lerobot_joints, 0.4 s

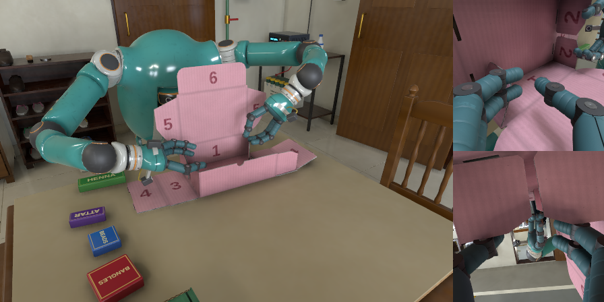R joints 71 57 -27 83 -48 68 24, 573 -98 95, -4 97 -25, -99 -1 12, 56, tips 0 -37 146, 12 36 146, -12 36 147. L joints 112 71 -75 91 -44 64 -62, 547 86 109, -13 -71 -70, -6 -69 72, 13, tips 0 16 146, 12 -14 146, -12 -14 147. Torso joints 318. Base. Camera 1234 -332 475, -80 39 -46, 44 90 0
{"right_j1.pos": 71.4, "right_j2.pos": 56.6, "right_j3.pos": -26.7, "right_j4.pos": 82.7, "right_j5.pos": -47.6, "right_j6.pos": 68.2, "right_j7.pos": 24.5, "right_grip.pos": 45, "right_thumb_x.pos": 0.0, "right_thumb_y.pos": -37.4, "right_thumb_z.pos": 145.7, "right_index_x.pos": 11.5, "right_index_y.pos": 36.3, "right_index_z.pos": 146.2, "right_middle_x.pos": -11.5, "right_middle_y.pos": 35.8, "right_middle_z.pos": 146.6, "left_j1.pos": 111.7, "left_j2.pos": 71.0, "left_j3.pos": -75.2, "left_j4.pos": 90.7, "left_j5.pos": -43.6, "left_j6.pos": 63.6, "left_j7.pos": -62.5, "left_grip.pos": 10, "left_thumb_x.pos": 0.0, "left_thumb_y.pos": 15.6, "left_thumb_z.pos": 145.6, "left_index_x.pos": 11.5, "left_index_y.pos": -14.0, "left_index_z.pos": 146.4, "left_middle_x.pos": -11.5, "left_middle_y.pos": -14.5, "left_middle_z.pos": 147.4, "t1.pos": 317.8, "forward.pos": 0.0, "left.pos": 0.0, "turn_left.pos": 0.0}

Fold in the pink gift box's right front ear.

{"right_j1.pos": 70.9, "right_j2.pos": 56.1, "right_j3.pos": -27.0, "right_j4.pos": 82.2, "right_j5.pos": -47.6, "right_j6.pos": 68.4, "right_j7.pos": 24.0, "right_grip.pos": 44, "right_thumb_x.pos": 0.0, "right_thumb_y.pos": -36.4, "right_thumb_z.pos": 145.7, "right_index_x.pos": 11.5, "right_index_y.pos": 36.1, "right_index_z.pos": 146.0, "right_middle_x.pos": -11.5, "right_middle_y.pos": 35.7, "right_middle_z.pos": 146.6, "left_j1.pos": 105.5, "left_j2.pos": 74.2, "left_j3.pos": -67.5, "left_j4.pos": 82.9, "left_j5.pos": -43.5, "left_j6.pos": 65.0, "left_j7.pos": -94.0, "left_grip.pos": 10, "left_thumb_x.pos": 0.0, "left_thumb_y.pos": 15.6, "left_thumb_z.pos": 145.7, "left_index_x.pos": 11.5, "left_index_y.pos": -14.3, "left_index_z.pos": 146.1, "left_middle_x.pos": -11.5, "left_middle_y.pos": -13.8, "left_middle_z.pos": 146.4, "t1.pos": 321.2, "forward.pos": -0.1, "left.pos": 0.0, "turn_left.pos": 0.0}
